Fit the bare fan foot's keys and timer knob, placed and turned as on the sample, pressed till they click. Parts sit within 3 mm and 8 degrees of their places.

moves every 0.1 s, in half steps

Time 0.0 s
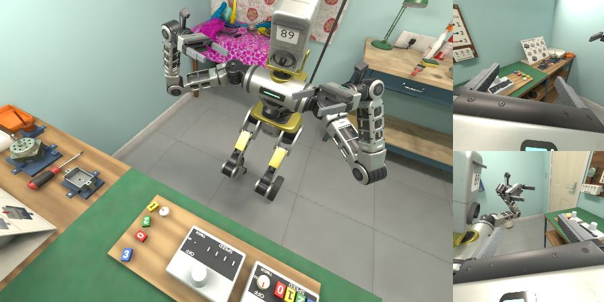C548 R499576422577509437438487422110e448640477 L561580368406507468470525592110e637637356

hold
R500496500 L500496500
R500482500e500482500 L500484500e500482500
R500466500e500466500 L500468500e500466500
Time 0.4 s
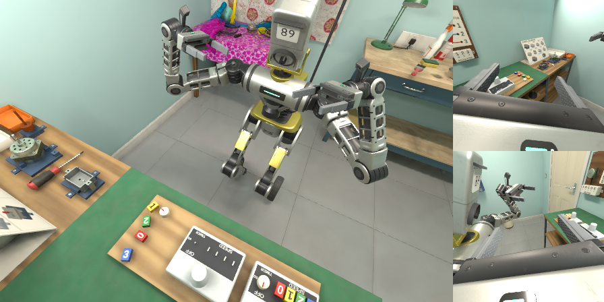C548 R499573422577509437438487422110e448638477 L561577368406507468470525592110e637635356

R500454500e498454499 L500454500e498454499
R500452500e500454497 L500452500e497450498
R500456500e500456500 L500454500e498454499
R500458500e500458500 L500458500e500458500
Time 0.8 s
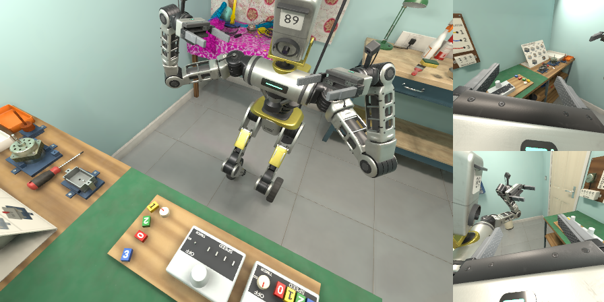C548 R499564422577509437438487422110e448628477 L561568368406507468470525592110e637625356

R500460500e500460500 L500460500e502460501
R500460500e500460500 L500458500e502458501
R500462500e502462501 L500460500e502462501
R500472500e504470505 L500472500e502472504
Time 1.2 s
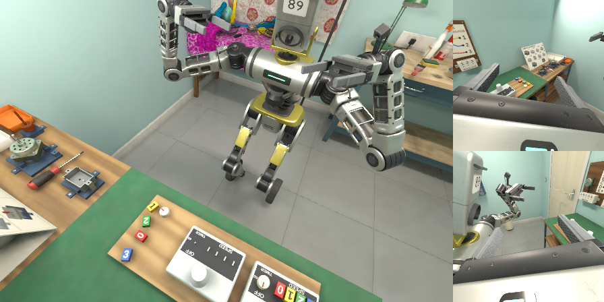C548 R499554422577509437438487422110e448619477 L561558368406507468470525592110e637616356

R500488500 L500488500
hold
hold
hold
hold
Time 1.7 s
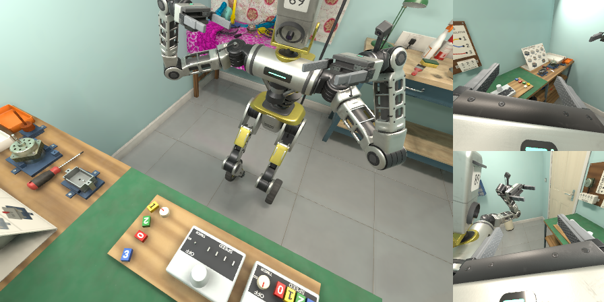C548 R499554422577509437438487422110e448618477 L561557368406507468470525592110e637615356

R500498500
B507500505
B519500515
B534501526
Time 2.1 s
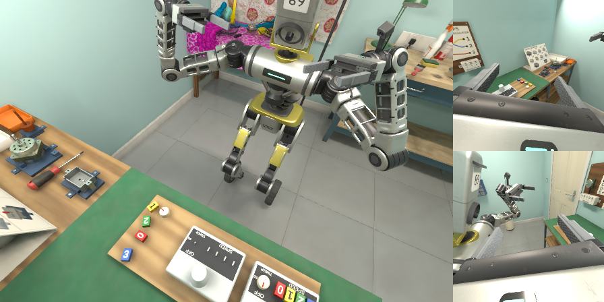C548 R497553416579509439440486421110e446617472 L561557363407507465468526591110e638615355

B546502535
B554502541
L501500498 B559502544
R501500498 B560502545
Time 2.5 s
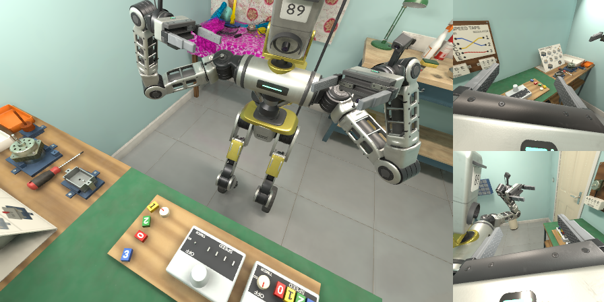C548 R493554385586509450451487414110e436618437 L562557341412507454457525586110e640615343

B556502543
B548502538
B538502529
B525501519
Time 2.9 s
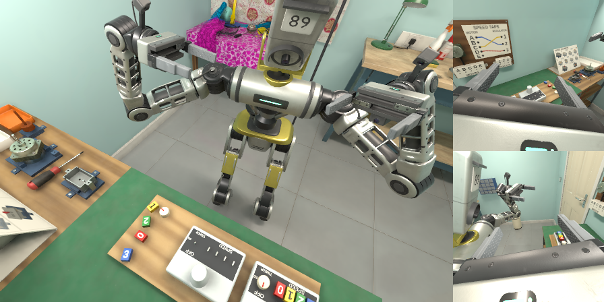C548 R492554359591509459460487409110e430617402 L566557323417507445448525581110e643614333

B510500509
R498498506 L499498504
hold
hold
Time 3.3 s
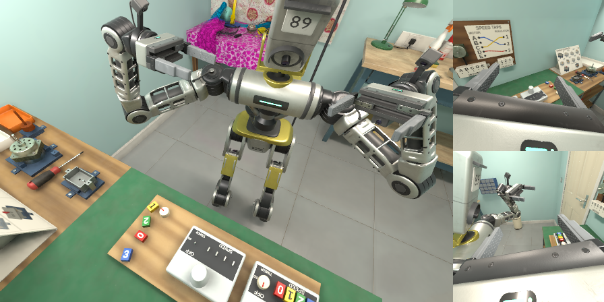C548 R492553358591509460461487409110e429617398 L567557323417507444447525581110e643614332

hold
hold
hold
R492516494500500500460
R484536485502502501460
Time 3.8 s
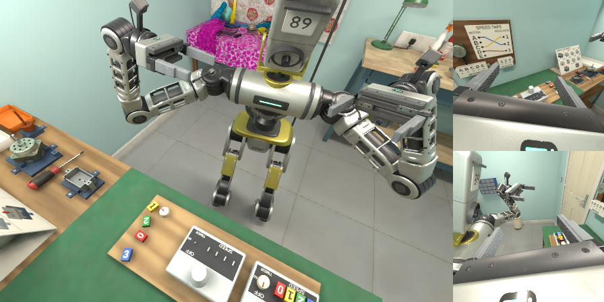C548 R492555358591509460461487409092e429619399 L567557322418507444447525581110e643614332

R471564472504510505460
R459588461505518509465
R452606455512526514500
R448612452517534518500
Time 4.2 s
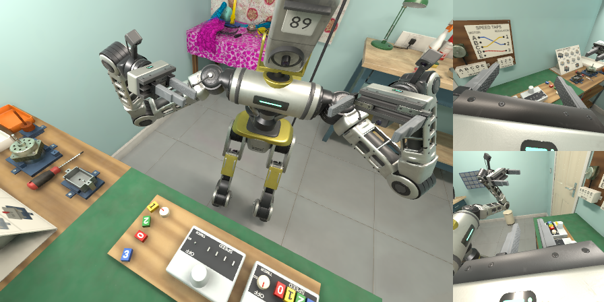C548 R483573350585517449451489414035e430629408 L567557322417507444447525581110e643614332

R448610452519540518500e504532564
R450608454522542517500e506524555
R452606455524544518500e504514551
R452606458525544517500
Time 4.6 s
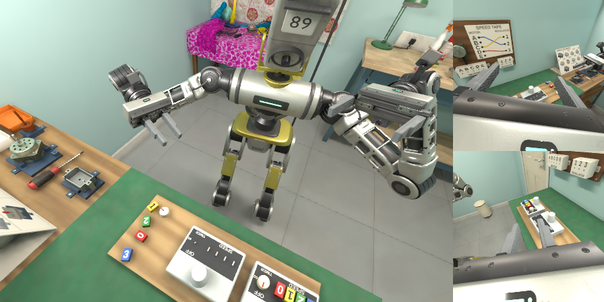C548 R472597339562536430428493431035e431635420 L567557322417507444447525581110e643614332

R452606458527544514500
R452606455527546511500
R452604455527544508500
R452606458525542507500
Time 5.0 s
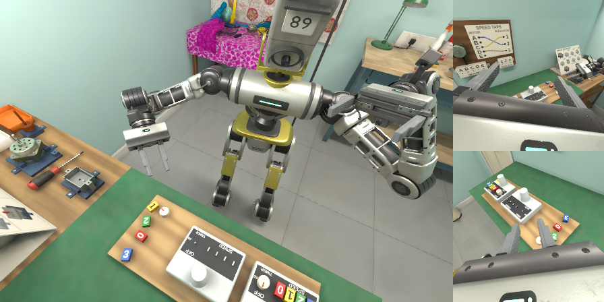C548 R463617331537553424411497454035e431634427 L567557322418507444447525581110e643614332

R450608456525540504500e507512485
R453608456523538503500e512524474
R458600460516528502500
R465588467512518501500
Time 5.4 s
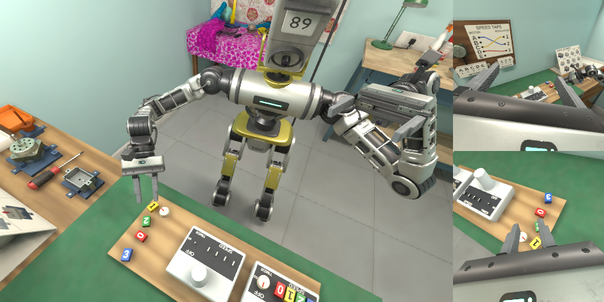C548 R452643320513568427402500483035e433638423 L567557322418507444447525581110e643614332

R476566479
R489540489502504501500
R495518496
hold
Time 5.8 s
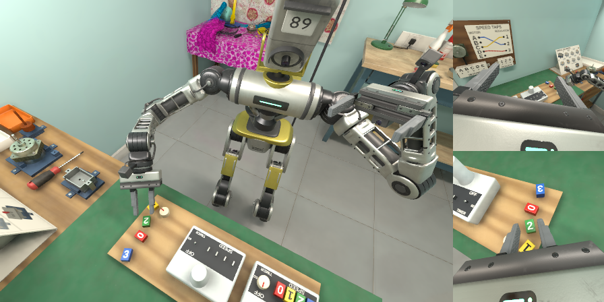C548 R449653317509570429401500487035e435641423 L567557322418507444447525581110e643614332

R500500500
hold
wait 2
R502514494
R503530487
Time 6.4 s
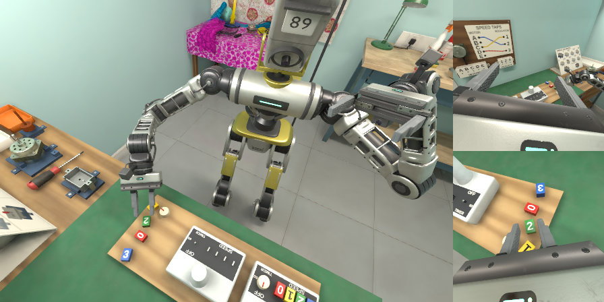C548 R449655316509570429401500487035e436642423 L567557322418507444447525581110e643614332

R502534484
R501528486
R500518490
R501508496
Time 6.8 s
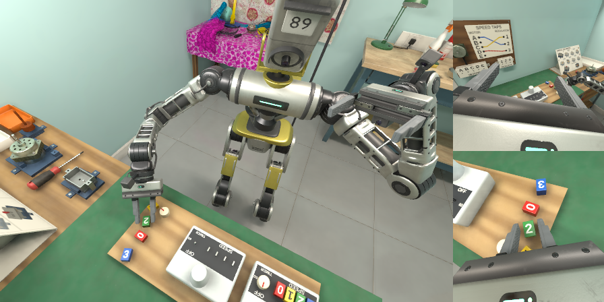C548 R449660314509570429401500487035e438644421 L567557322418507444447525581110e643614332

R501504498
hold
hold
R500500500501500498465
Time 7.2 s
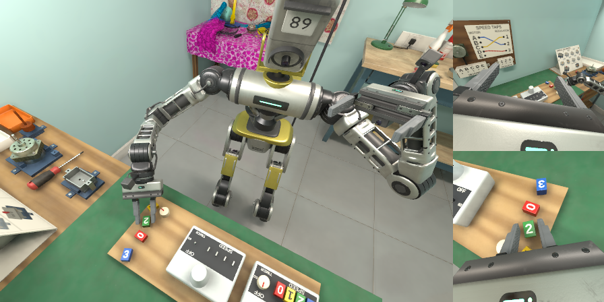C548 R449661314509570429401500487035e438645421 L567557322418507444447525581110e643614332

hold
hold
hold
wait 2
R503486500
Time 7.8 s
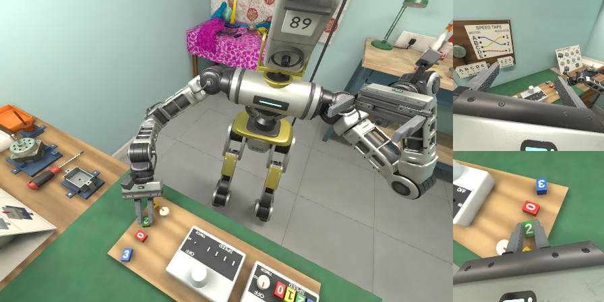C548 R449661314510570429401500487021e438645421 L567557322418507444447525581110e643614332

R509470495
R533454483499506502500
R563450471500512500500
R583454461500520500500
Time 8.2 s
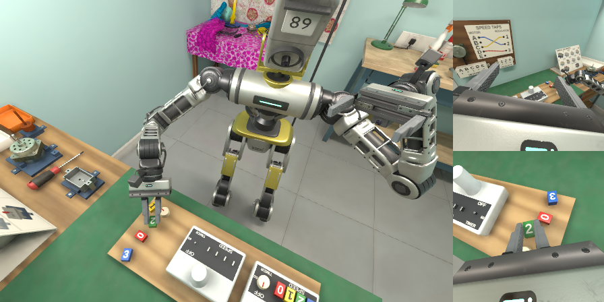C548 R459651309505570429400500493021e439645413 L567557322418507444447525581110e643614332

R593462455500528500500e554524398
R598470455500534500500
R598476455500536500500e556492392
R597480456500536500500e539460394
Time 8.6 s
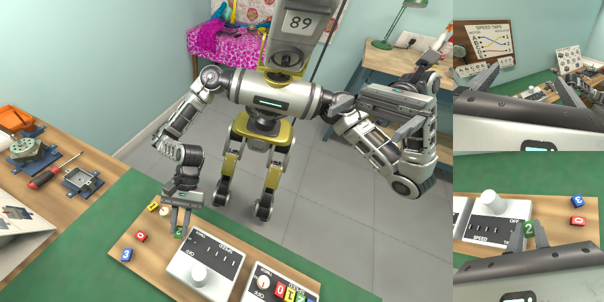C548 R480645299487570430402500518021e451647390 L567557322418507444447525581110e643614332

R596482455500536500500e539442394
R598488455498534499500e550432397
R597494456498530499500e559426404
R588500462500522500500e560438425
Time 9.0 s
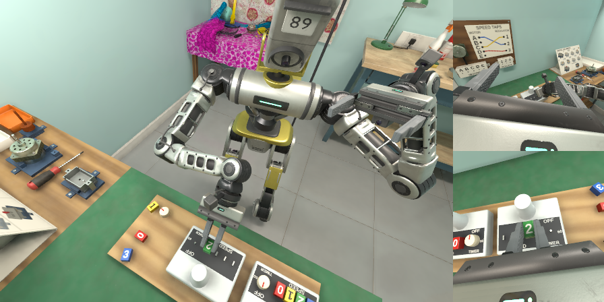C548 R501642290470570435409500542021e462633367 L567557322418507444447525581110e643614332

R573508468501514498500e554452446
R547518478e532472472
R521522489e512490491
R507514498e501498498
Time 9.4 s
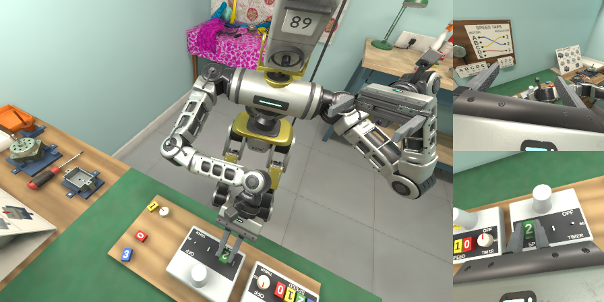C548 R510646286467570437411500546021e470626360 L567557322418507444447525581110e643614332

hold
R500500500500500500500
hold
hold
R500508500
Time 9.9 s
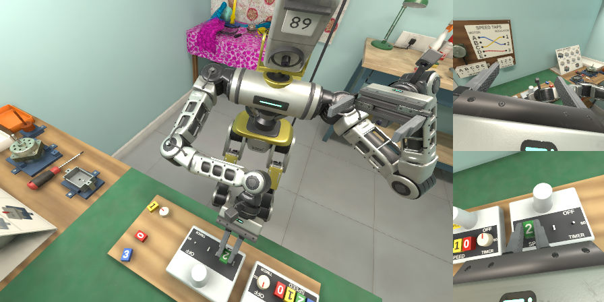C548 R510646286468570436411500546021e470626360 L567557322418507444447525581110e643614332

R500516500e496500502
R500518500e492492501
R500516500e493490499
R500516500e493492499
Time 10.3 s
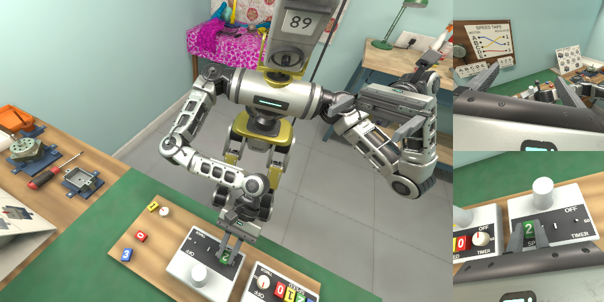C548 R510650286468570436411500546021e469625360 L567557322418507444447525581110e643614332

R500516500e496494499
R500518500e494496501
R500522500e494496501
R500528500e496500502
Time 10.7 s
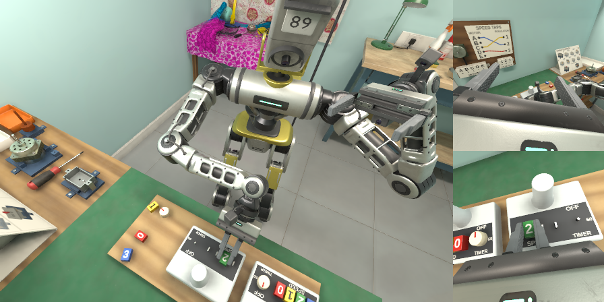C548 R510652286467569435411501546021e468623360 L567557323418507444447526581110e643614332

R500532500e496500502
R500534500e499502502
R500532500e499504502
R500520500e500494497
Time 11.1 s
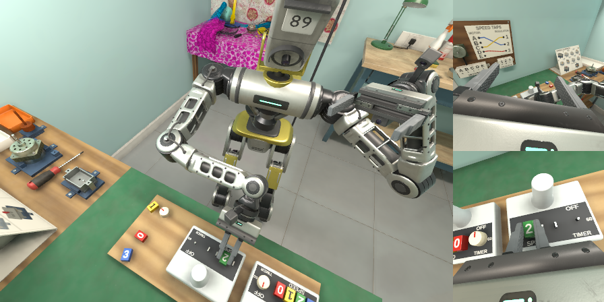C548 R510652286467568435411501546021e467621359 L567557323418507444447526581110e643615332

R500508500e492480497
R500500500e498476493
R500494500e496476495
hold
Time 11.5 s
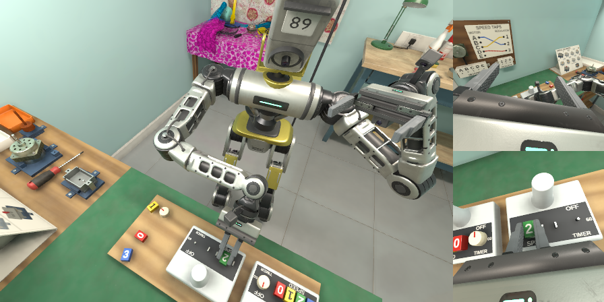C548 R510652286467570436411500546021e466617358 L567557322418507444447525581110e643614332

hold
hold
R500496500
R500500500500500500510e498490499
R500500500500500500508e500488497
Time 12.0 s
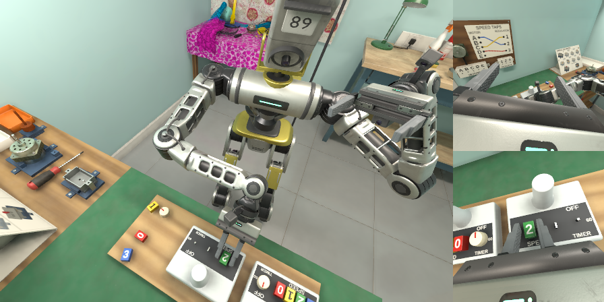C548 R510651286468570436411500546030e466615358 L567557322418507444447525581110e643614332

hold
hold
R499500502
R496488505
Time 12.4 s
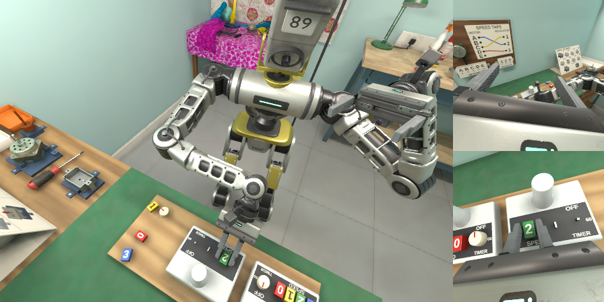C548 R510652286468570436411500546029e466615358 L567557322418507444447525581110e643614332

R488476509500502500500
R465472526500514500500e472464506
R438476543500528500516e463440509
R428484550500546500500e476436504
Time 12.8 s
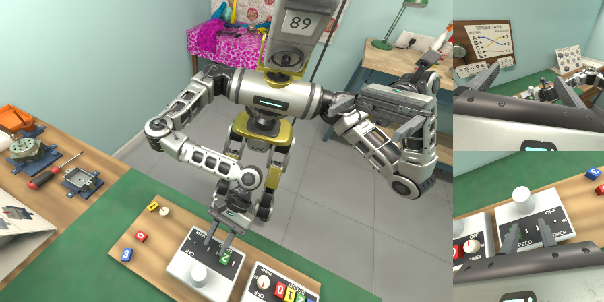C548 R500646293459570442419500558045e461607359 L567557322417507444447525581110e643614332

R430494552503562500500e498442496
R432500549503572500500e510452490
R436502547500576500500e517456491 Le502500501
R440504545500576500500e523452490
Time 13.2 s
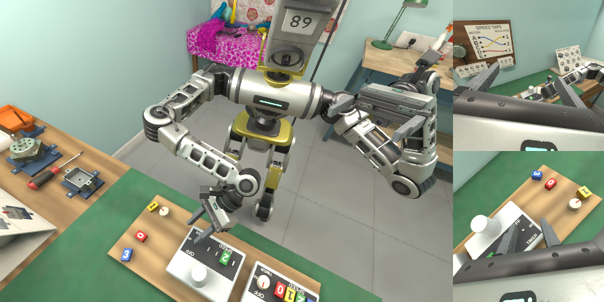C548 R486646303435570471460500591045e462596358 L567557322418507444447525581110e644614332

R441504543502574501500e521454493
R443504541500574500500e515462497
R443506541501574498500e510468500
R441508543501572498500e507472501
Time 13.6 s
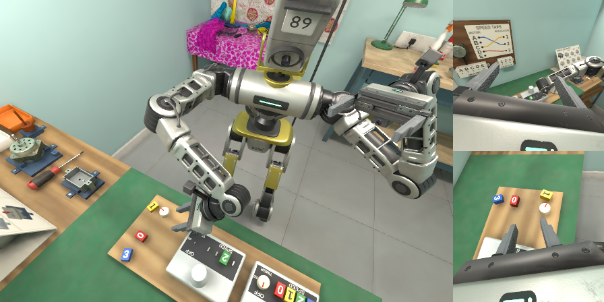C548 R473647312430571510514500599045e465588357 L567557322418507444447525581110e644614332

R441508543500570500500e503476502
R438512543500568500500e489492507
R438514543498564499500e474508510
R441518543500550500500
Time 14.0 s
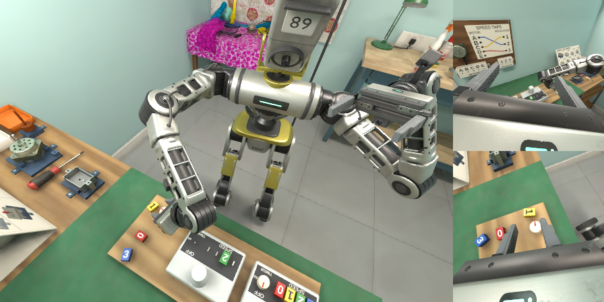C548 R460650321443571542560501580045e462585359 L567557322418507444447525581110e644614332

R449520539501536498500
R465522526501520498500
R482522514500508500500
R494514505
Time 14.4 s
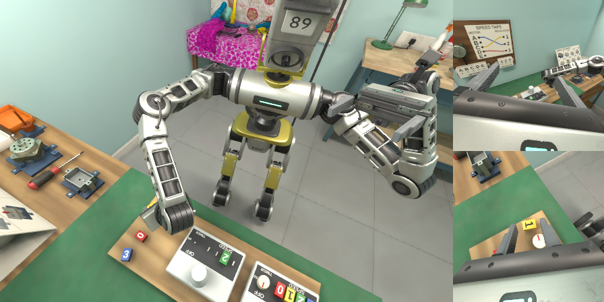C548 R453654326450571549570500571045e457589362 L567557322418507444447525581110e644614332

hold
hold
hold
R495514504
R488528509
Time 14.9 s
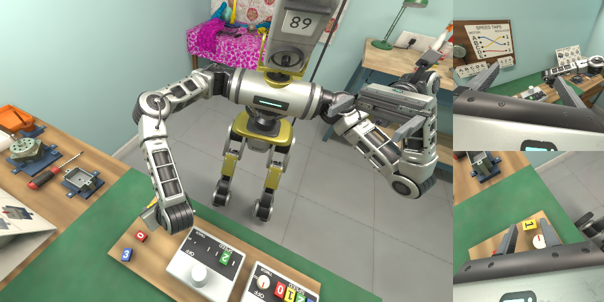C548 R453655327449571549570500572045e456589362 L567557322418507444447525581110e644614332

R487534510
R490530510
R494520508
R496510505
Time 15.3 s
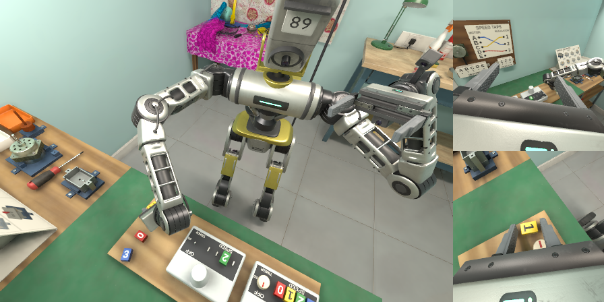C548 R450661329449571549570500572045e454592363 L567557322418507444447525581110e644614332

R499504502
hold
R500500500500500500460
R500500500500500500460
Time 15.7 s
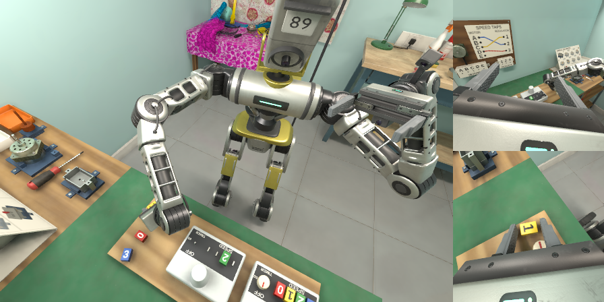C548 R450662329449571549570500572045e454592363 L567557322418507444447525581110e644614332

R500500500500500500460
R500500500500500500490
R500500500500500500490
R500500500500500500490
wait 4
R501484498
R508468493500496500500
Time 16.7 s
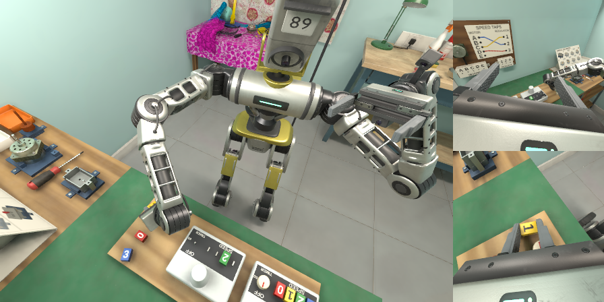C548 R450661329449571549570500572031e454592363 L567557322418507444447525581110e644614332

R523458483500482500500
R539456472500466500500
R546464467500446500500
R547474468500430500500
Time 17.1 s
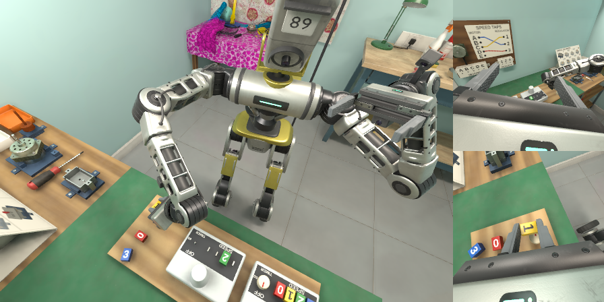C548 R456653325441571539555500583031e457585362 L567557322418507444447525581110e644614332

R543480470500422500500
R540484471500418500500
R539488472500418500500e492462517
R538488474500418500500e486466522
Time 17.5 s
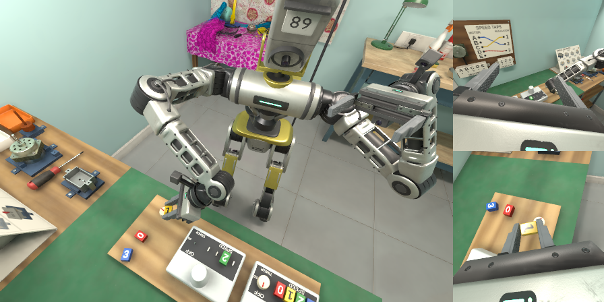C548 R467648317430571493491500600031e457577364 L567557322418507444447525581110e644614332

R536490473500418500500e478468528
R535492474501416498500
R535492474501416498500
R537492475500416500500
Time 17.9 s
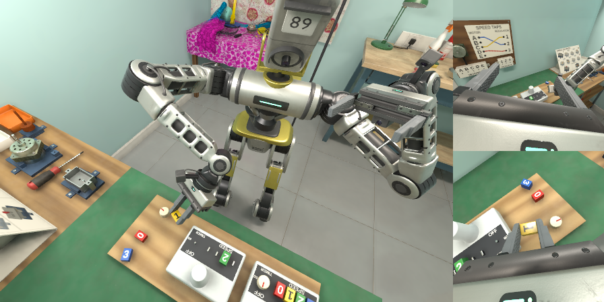C548 R475646312447571453433500575031e451572371 L567557322417507444447525581110e644614332

R538492474500414500500e443508554
R537494475500414500500e438518561
R535494474500416497500e439530562
R536494473500416497500e450532555
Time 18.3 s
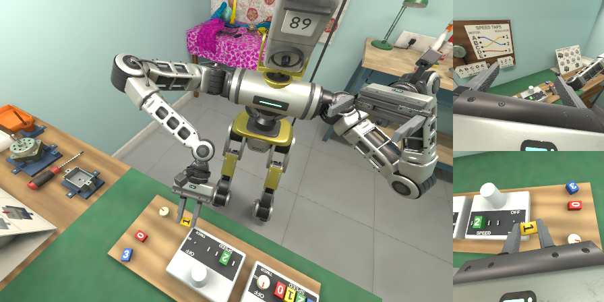C548 R483645306486571431402500520031e438575384 L567557322417507444447525581110e644614332

R535496474500420500500e464528540
R534498476500424500500
R529496479500436500500
R525494481498450499500
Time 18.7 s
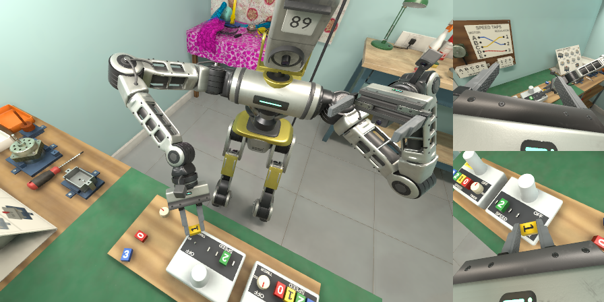C548 R489644302521571433405500470031e435577389 L566557322418507444447525581110e644614332

R522496484500460500500e510494487
R519498485499462502500e497526490
R522500484499458502500e487562490
R529500479500452500500e489588481
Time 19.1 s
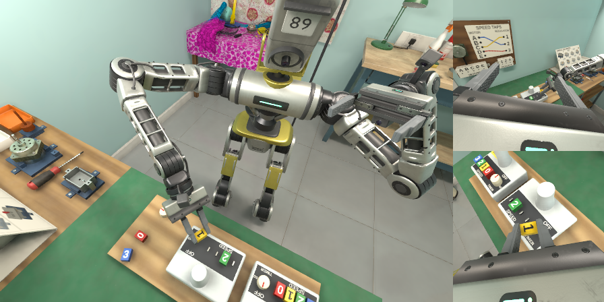C548 R495644298543571444421500439031e435582386 L567557322418507444447525581110e644614332

R533500477500446500500e505594464
R540504475498446499500e523574454
R547508468498454499500e540550442
R542512472498470499500
